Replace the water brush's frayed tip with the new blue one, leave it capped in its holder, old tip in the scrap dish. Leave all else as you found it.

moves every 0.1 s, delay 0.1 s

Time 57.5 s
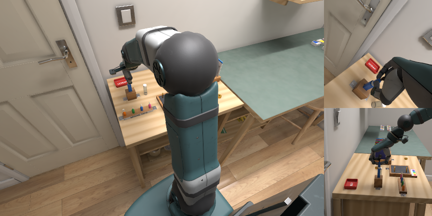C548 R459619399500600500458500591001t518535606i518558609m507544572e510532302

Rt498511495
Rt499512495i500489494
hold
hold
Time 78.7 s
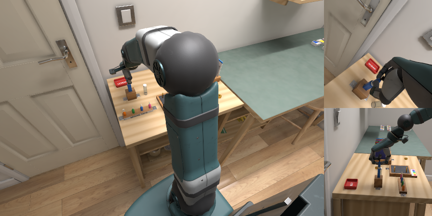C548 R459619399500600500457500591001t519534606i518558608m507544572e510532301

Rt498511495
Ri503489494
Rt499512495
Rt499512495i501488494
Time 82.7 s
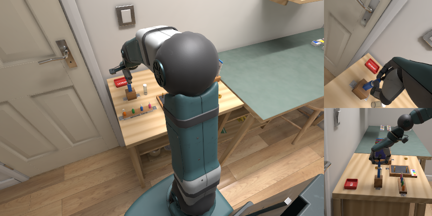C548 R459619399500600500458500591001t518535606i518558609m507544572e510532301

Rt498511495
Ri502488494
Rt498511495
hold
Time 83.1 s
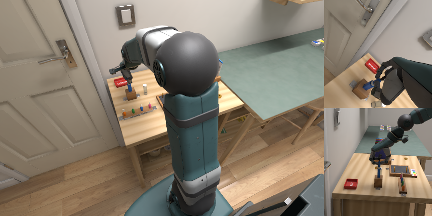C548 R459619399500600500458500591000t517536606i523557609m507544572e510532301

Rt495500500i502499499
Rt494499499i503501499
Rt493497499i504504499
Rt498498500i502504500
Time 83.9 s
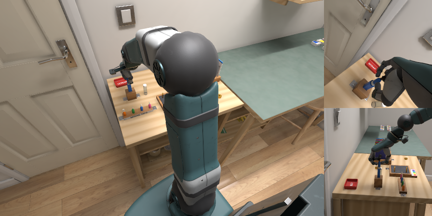C548 R459619399500600500458500591005t515533606i522562608m507544572e510532301

Rt503504499i498495499
Rt501509497i501489497
Rt500511496i502487495
Rt498509496
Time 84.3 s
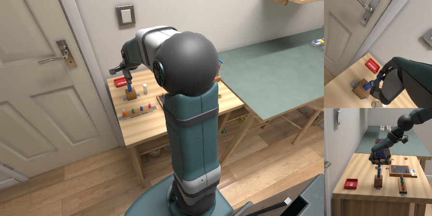C548 R459619399500600500457500591001t519535606i518558608m507544572e510532301

hold
hold
Rt498510495
hold
Ri503489494
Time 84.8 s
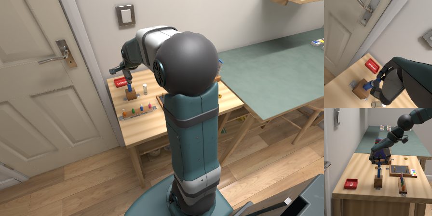C548 R459619399500600500458500591001t518535606i518558608m507544572e510532301

hold
Rt498510495
hold
Rt498499500i500501499
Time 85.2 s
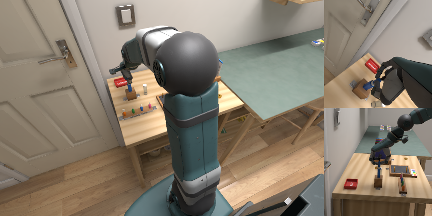C548 R459619399500600500458500591000t517536606i522557609m507544572e510532301

Rt498497500i500504500
hold
Rt500497500i499504500
Rt502498500i497502500
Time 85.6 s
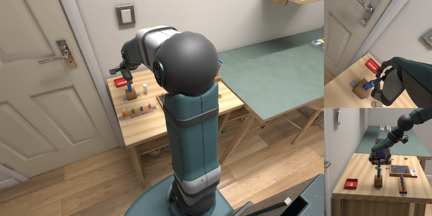C548 R459619399500600500458500591004t516533606i522560608m507544572e510532301

Rt504499500i496501500
hold
Rt502503499i499496499
Rt501507498i501491497
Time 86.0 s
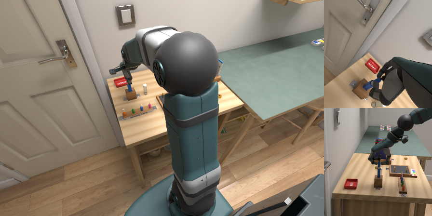C548 R459619399500600500457500591006t519532606i519562608m507544572e510532301

Rt501511496i502487495
Rt498510497i502489496
hold
Ri501490495
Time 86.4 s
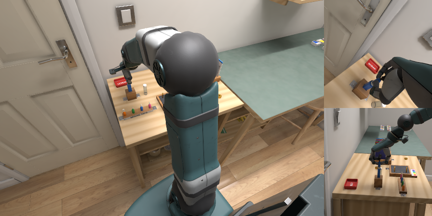C548 R459619399500600500458500591001t519535606i520558609m507544572e510532301

Rt498509495
hold
Ri502489494
hold
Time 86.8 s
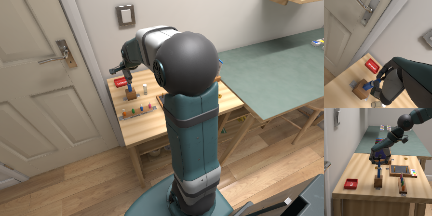C548 R459619399500600500458500591001t518535606i518558609m507544572e510532301

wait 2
Rt501509495i501490494
Rt500504497i500496496
Rt500498499i499503499
Rt499497499i499504499
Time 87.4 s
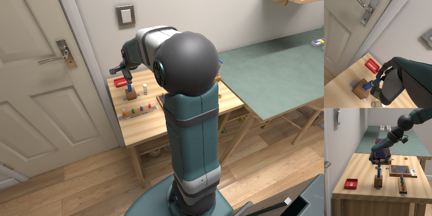C548 R459619399500600500458500591001t519535606i520558608m507544572e510532301

Rt500497500
hold
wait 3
Rt499498501i498502500m500500502
hold
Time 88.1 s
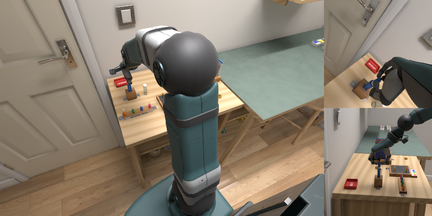C548 R459619399500600500457500591006t518532605i519562608m507544572e510532301

Rt499504501i499495500
Ri501495500
Ri501495500
Rt500500499i500499500
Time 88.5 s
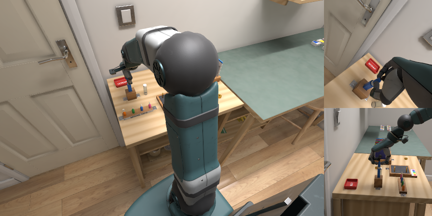C548 R459619399500600500457500591004t517533607i518561608m507544574e510532301

Rt500500498i500497498
Rt501504497i501494497m500500497
Rt501507496i501492495
R499500502i501493497m500500497
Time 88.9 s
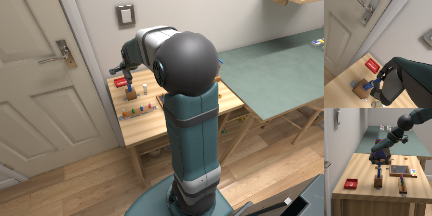C548 R459619399500600500457500591002t518534606i518558607m507544572e510532301

R498500504t501508497i502492497m500500497
R498500505t500505499i501494498m500500497
R499498503t500503499i500497498m500500497
R499497503t500504498i500497498m500500497
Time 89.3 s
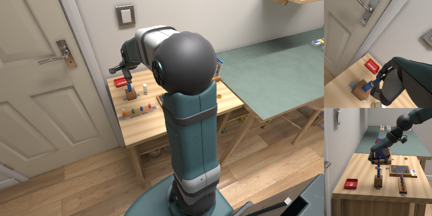C548 R459619400500600500457500591002t518534606i519557608m507544569e509532303

R499495502t500506497i501496497m500500497
R499494502t500507496m500500497
R500493500t500508495i501495497m500500497
R501493498t501509495i501494497m500501498
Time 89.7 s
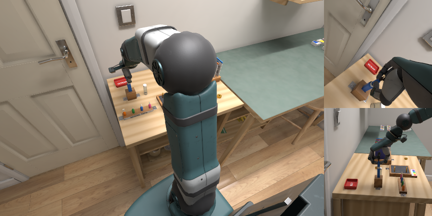C548 R459618401500600499457501590002t518533607i519556607m507544565e509532302

R502495496500500500500t501508496i501494497
R502497497t500505498i500497499m500501499
R501498498t500504498
hold
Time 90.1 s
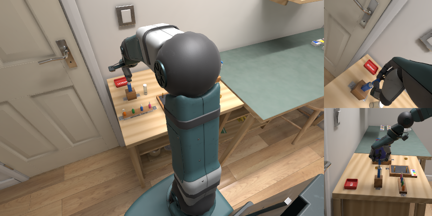C548 R459616399500600500457500590002t518534606i518557608m507545563e510531300

Rm500500501
hold
hold
hold
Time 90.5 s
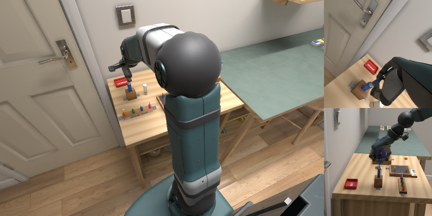C548 R459616399500600500457500590002t518534606i518557608m507545563e510531300

hold
hold
hold
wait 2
R498495503499503502500
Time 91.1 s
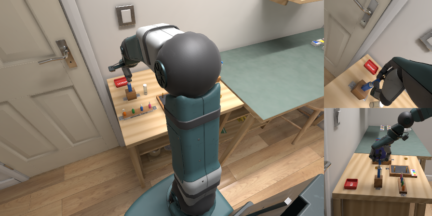C548 R459616399500600500457500590002t518534606i518557608m507545563e510531300

R495491507497506504500
R492496511495510506500
R490505513493513507500
R489510514493514508500
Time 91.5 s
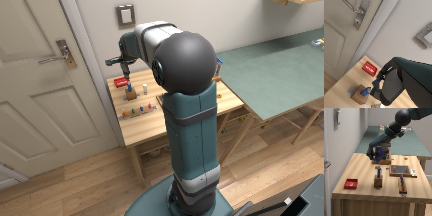C548 R457614402494600495467503594002t518534606i518557608m507545563e509532303

R489510515493515508500
R489510515493515508500
R489511515493515508500t500505497i501496498
R489511514494515508500t500506497m500500499
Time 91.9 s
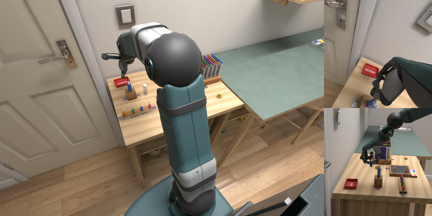C548 R452618407482598488485509598002t518534606i518557608m507545563e505536310

R489510514494515507500i501495497
R489510514493515507500t501507496i501494497
R489511515493515507500t501508496i501493496
R489511515494515507500t501509495
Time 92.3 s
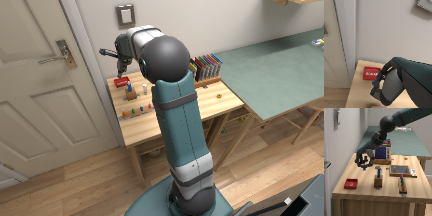C548 R447622413469594484505519598002t518534606i519557608m507545563e502540318

R489511514494516507500t501510495i502492496
R489511514494516507500
R488511514494516507500
R488512514494515506500
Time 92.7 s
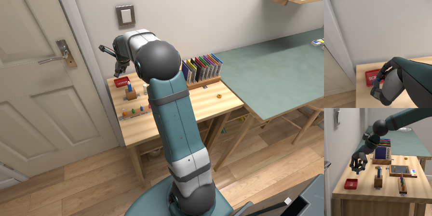C548 R442626419456588484524529592002t518534606i519557608m507545563e498546324

R489513513494515506500
R492516511495512504500
R494517507497508503500
R497512504499504502500t501508496i500493497
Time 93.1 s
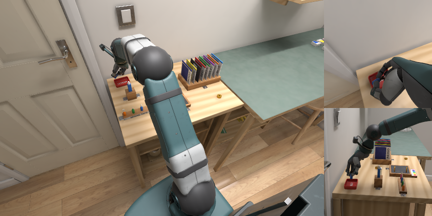C548 R436633425445583486540540582002t518534606i520557608m507545563e494552330

R499504501500502501500t501505497i500495498
R501500500t501505498i500496499
Rm500500501
hold
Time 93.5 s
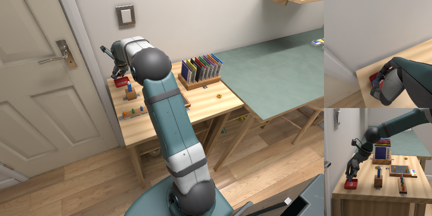C548 R436635426444582488542541581002t518534607i519557608m507545563e493554332

Ri500496498
hold
hold
R502502500505498501500
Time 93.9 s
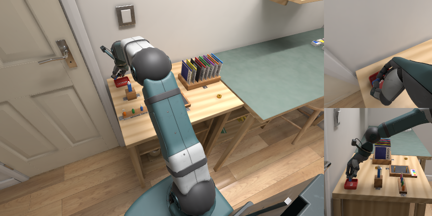C548 R436635426444582488542541581002t518534607i518557608m507545563e494553332

R504504501511496503500
R505505501515496504500
R505506500516496504500
R505507500517495504500
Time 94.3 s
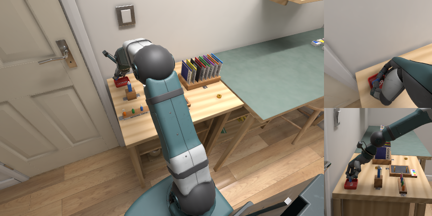C548 R437636426441581498537530588002t518534607i518557608m507545563e495551329

R505508500517496503500t500505497
R504511501513497503500t500506497i501495498
R503513501508498502500t500507496i501494497
R502509500504499501500t500505497i501496498m500500499
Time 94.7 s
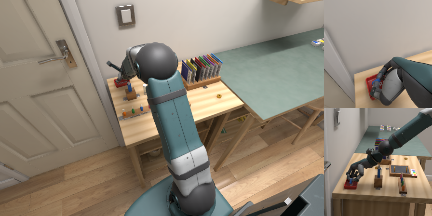C548 R439640427437577511531512594002t518534607i518557608m507545563e497548327

hold
hold
Rm500500501
R500500501500500500500t500504498i500497498m500500501
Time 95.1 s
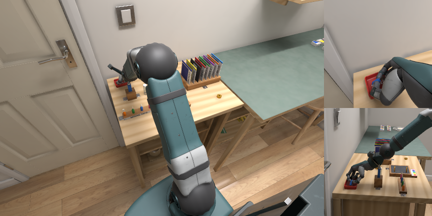C548 R439642427437577512530510595002t518534607i519557608m507545563e497549328

Rt500501500i500499500
R500500500t500499500i500501500m500500499
Rt500497500i500503500
Rt500495500i500505500
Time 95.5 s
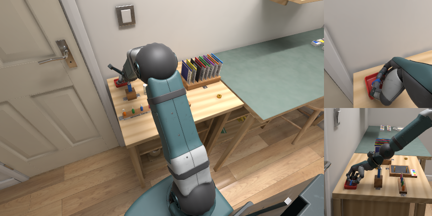C548 R439642427437577512530510595004t518533607i518558608m507545563e497549328

Rt500494501i499507500m500499505
Rt500498500
Rm500500506
R500498500t500501499m499500506
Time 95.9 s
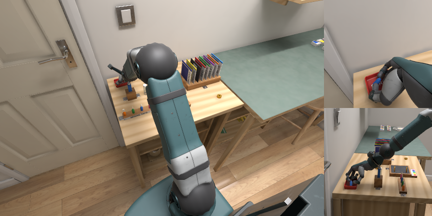C548 R439642427437577512530510595012t518528607i518565608m507544567e497549328

R502486500i500500499m499500506
R505472499m500499504
R509459495500500499500m500500502
R512454491500499497500m500500501
